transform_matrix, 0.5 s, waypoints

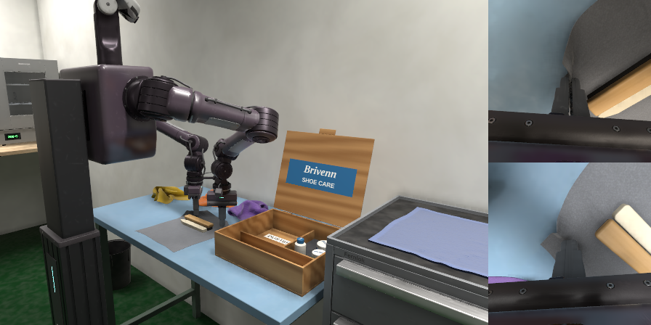R 397 -111 22, -1 0 -100, -71 71 0, 0. L 396 47 23, 0 0 -100, -71 -71 0, 2. Base. Camera -444 -1035 523, 71 68 -21, 69 -72 0
right matrix: -0.707 -0.707 -0.007 0.397 -0.707 0.707 -0.001 -0.111 0.006 0.004 -1.000 0.022; gripper: 0.000
left matrix: 0.709 -0.706 0.000 0.396 -0.706 -0.709 -0.002 0.047 0.001 0.001 -1.000 0.023; gripper: 0.002
base: 0.000 0.000 0.000

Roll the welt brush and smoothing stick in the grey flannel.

right matrix: -0.708 -0.706 -0.004 0.394 -0.706 0.708 -0.006 -0.112 0.007 -0.002 -1.000 0.033; gripper: 0.004
left matrix: 0.708 -0.706 -0.001 0.394 -0.706 -0.708 -0.002 0.048 0.001 0.003 -1.000 0.033; gripper: 0.004
